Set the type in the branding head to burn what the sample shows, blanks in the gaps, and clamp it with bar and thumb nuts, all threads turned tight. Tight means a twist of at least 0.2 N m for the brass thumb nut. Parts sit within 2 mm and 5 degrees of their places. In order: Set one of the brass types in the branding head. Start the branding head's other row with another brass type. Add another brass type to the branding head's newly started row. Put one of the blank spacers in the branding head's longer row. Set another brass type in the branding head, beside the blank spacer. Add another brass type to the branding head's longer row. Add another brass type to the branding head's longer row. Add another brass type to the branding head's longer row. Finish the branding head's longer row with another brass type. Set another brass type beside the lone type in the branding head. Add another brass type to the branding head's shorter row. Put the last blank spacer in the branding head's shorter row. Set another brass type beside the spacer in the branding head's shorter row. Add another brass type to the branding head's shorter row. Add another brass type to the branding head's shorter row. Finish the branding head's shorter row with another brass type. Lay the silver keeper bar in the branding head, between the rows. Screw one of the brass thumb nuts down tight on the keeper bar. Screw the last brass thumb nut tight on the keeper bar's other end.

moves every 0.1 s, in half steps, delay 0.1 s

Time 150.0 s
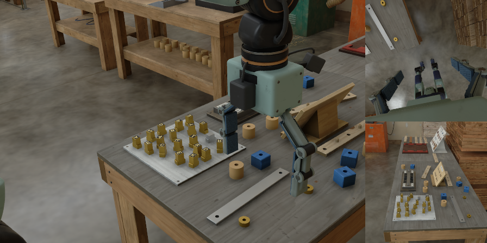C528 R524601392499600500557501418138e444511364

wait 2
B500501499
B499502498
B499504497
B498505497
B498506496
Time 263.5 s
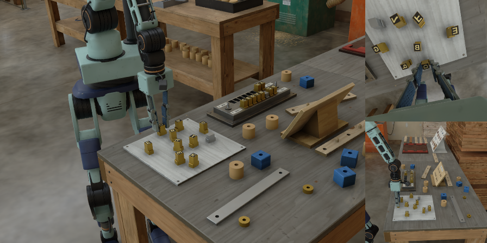C528 R469667561500600500418500443027e445524603

R500500500500500500500
hold
hold
R500500500500500500492
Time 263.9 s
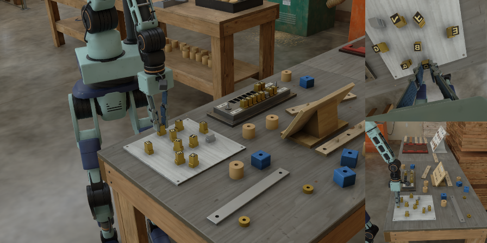C528 R469667561500600500418500443019e445524603

hold
hold
R500490500
R500478500
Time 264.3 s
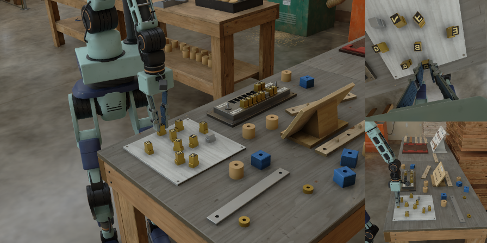C528 R469667561500600500418500443019e445524603

R500458500
R502442501
R515432510500494500500
R536432523500482500500
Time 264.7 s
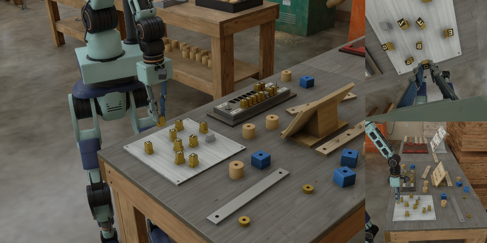C528 R470657561500600500418500443019e442520608

R563454541501464502500
R588476556501448502500
R601494565500442500500e532504518
R599498566502440499500
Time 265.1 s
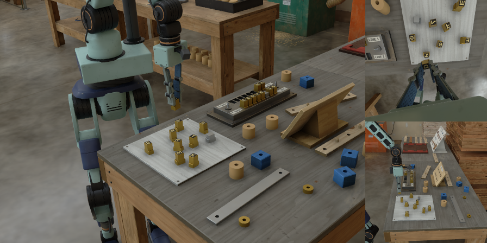C528 R485648571499600500439499421019e441517616

R599498566502440499500
R599498566501440498500
R600500568499440498500
R597500566499440498500
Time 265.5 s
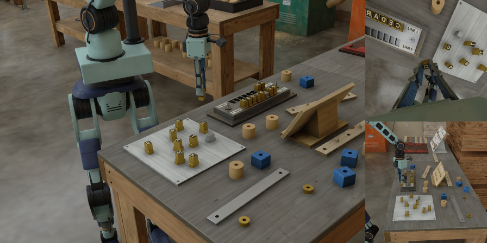C528 R507648585499600500480500402019e449519618

R600498568502438499500
R599498564501440498500
R599498566499440498500
R600498568499440498500
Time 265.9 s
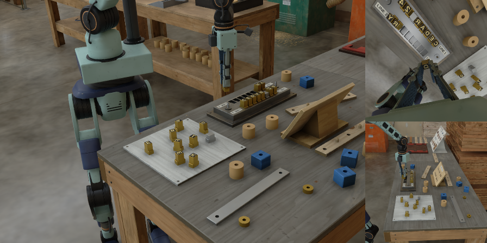C528 R528648599499600500527500404019e460524618

R597502566499446498500
R589506560501454498500
R569518547501468498500
R545530529499486498500
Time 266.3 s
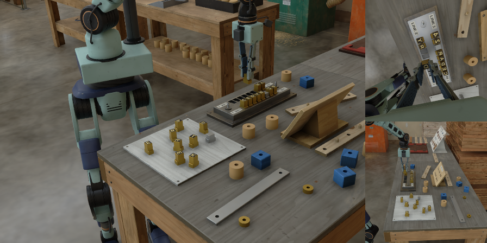C528 R549649613499600500561500421019e472533618

R522536513
R507534504
R498528499
R498522499
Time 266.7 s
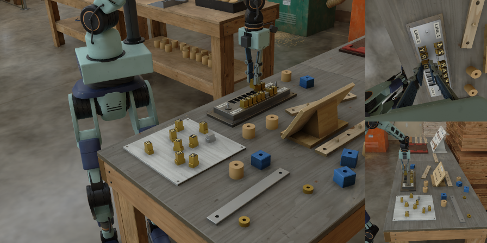C528 R553656616500600500564500423019e479539619

R498514501
hold
R500500500
hold
hold
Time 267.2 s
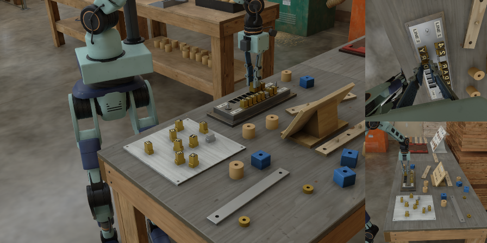C528 R553659616500600500563500423019e480540618

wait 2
R500502500
R501508502
R501510502
R501510502
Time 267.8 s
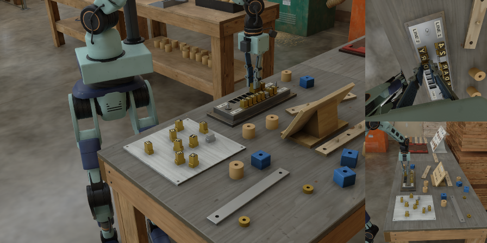C528 R553660616500600500563500423019e480541618

R500510500
R500510500
R500510500
R500508500
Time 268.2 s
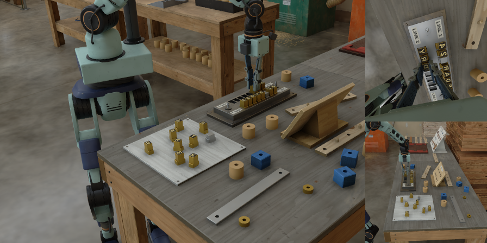C528 R553662616500600500563500423019e481542618

hold
hold
R500502500500500500510
R500500500500500500508
hold
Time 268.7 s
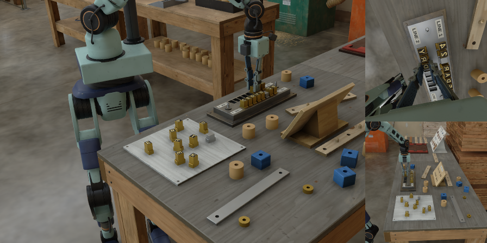C528 R553663616500600500563500423019e481542618

hold
hold
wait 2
R500494500
R500484500
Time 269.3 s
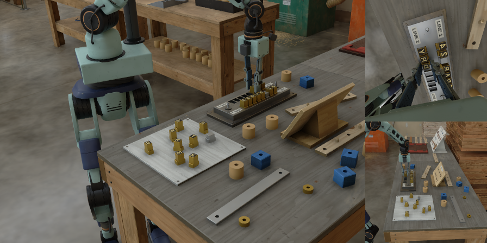C528 R553663616500600500563500423027e481542618

R500472500
R498464494500502500500
R480466466500512500500
R461476434500526500500
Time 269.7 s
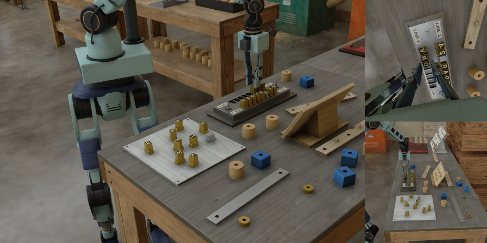C528 R553657616500600500563500422027e479540618

R447490415502548501500
R443498406501566502500
R440500404500572500500
R440500404500574500500
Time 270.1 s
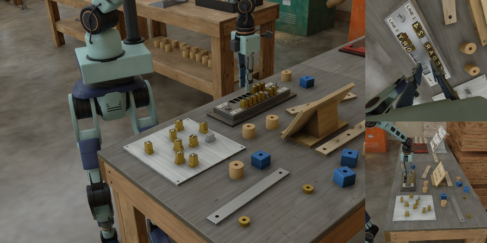C528 R542654599500600500534500406027e472535614

R440500403500574500500
R440500404501574502500
R440500403501574502500
R442500402498574501500
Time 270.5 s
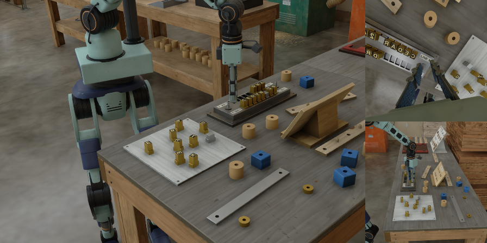C528 R529654578500600500479500402027e466533610

R442500404498574501500
R440500404500572500500
R444506410500564500500
R451514422498550501500
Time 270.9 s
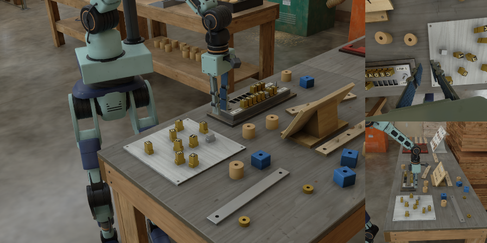C528 R516654557500600500430501429027e463533604

R467526449498530501500e507520481
R482532472500512500500
R493524490
R499510496498500501500
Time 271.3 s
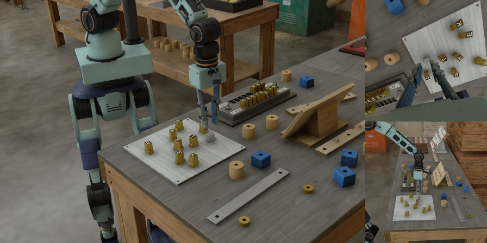C528 R509659545500600501414501449027e463538599

hold
hold
hold
R500514500
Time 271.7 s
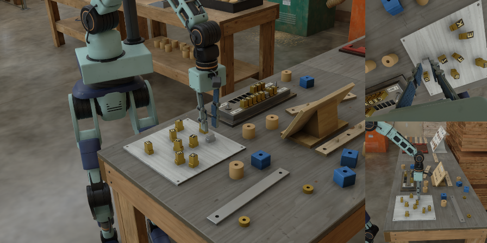C528 R509660545500600500414500449027e464538599

R500528500
R500534500
R500528500
R501518502
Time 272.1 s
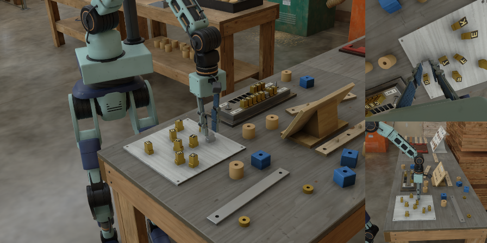C528 R509665545500600500414500449027e465540597

R500508500
R500504500
hold
hold
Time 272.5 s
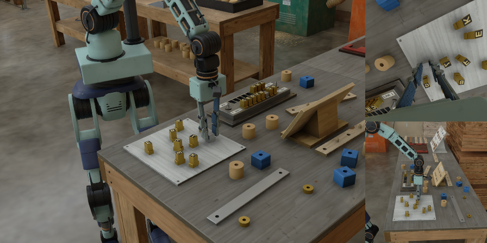C528 R509668545500600500414500449027e466542596

R500498500500500500486
hold
hold
hold
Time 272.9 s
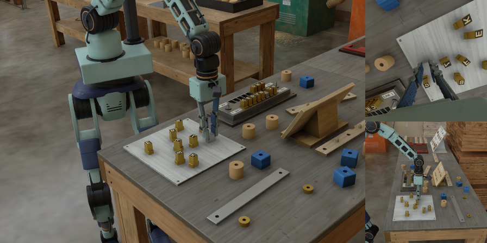C528 R509668545500600500414500449020e466542596

hold
R500500500500500500493
hold
R500500500500500500504
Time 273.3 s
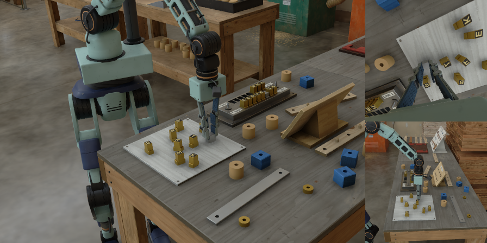C528 R509668545500600500414500449019e466542596

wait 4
R500490500
R500478500
R500458500
R503444503500498500500
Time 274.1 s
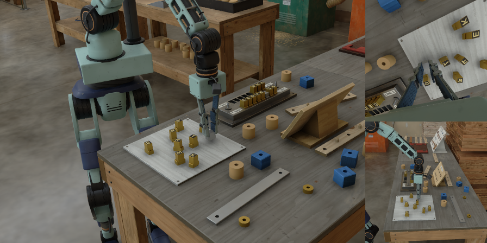C528 R509665545500600500414500449019e465540597

R511434516500488500500
R520434534501474502500
R535456561501456502500
R550480582500438500500
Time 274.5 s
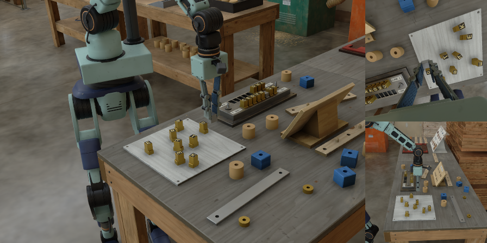C528 R512651550500600499422500438019e461534602

R554492591500430500500
R552496591502430501500
R553498593502430501500
R554500591502430499500
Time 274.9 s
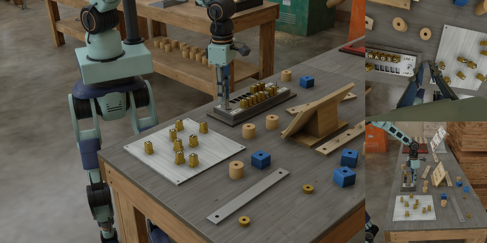C528 R523649569500600500463500407019e462531609

R555498593501430498500
R552498591500430500500
R552500591500430500500
R555500593502430499500
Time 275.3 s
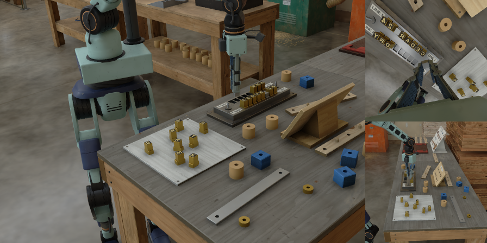C528 R535649589499600500516500401019e465531613

R554500591501434498500
R551506588499440498500
R540518568500460500500
R525530545500482500500
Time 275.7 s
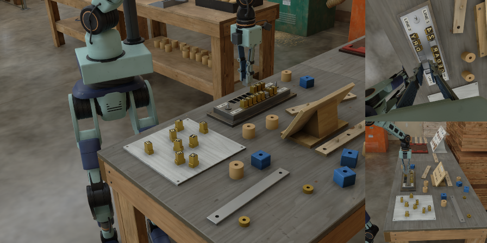C528 R546650608500600500559500419019e471533616

R512536522
R504534505
R500528500
R498524501502500499500
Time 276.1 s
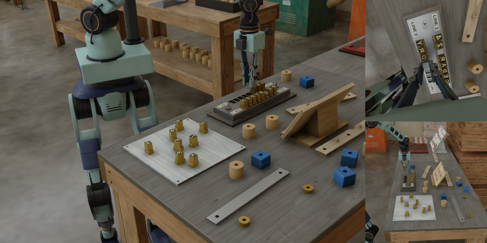C528 R549657612500600500563500422019e476538617

R500514500
R501504498
hold
hold
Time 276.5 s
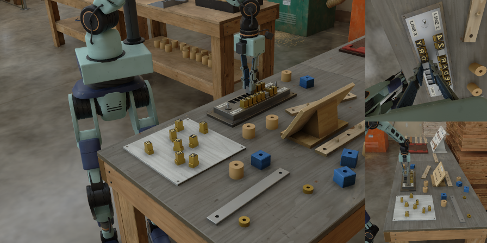C528 R548660612500600501563500422019e477539616

R500500500498500501500
hold
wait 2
R500502500
R501508502499500498500
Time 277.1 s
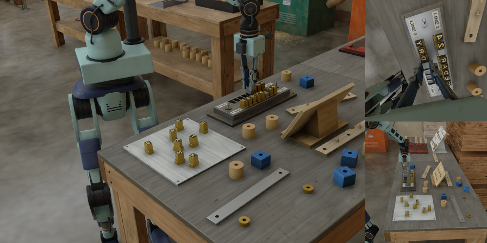C528 R548660612500600500563500422019e478539617

R499512502497500497500
R499510502497500497500
R500508500
R502510499
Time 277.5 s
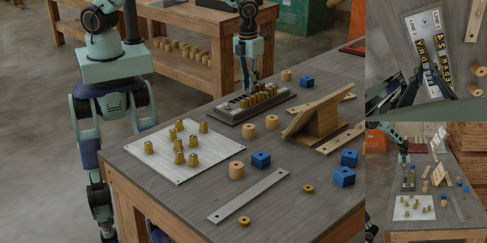C528 R548662613502600498563498422019e478539618

R502512499
R502510499
R502508499
R502506499
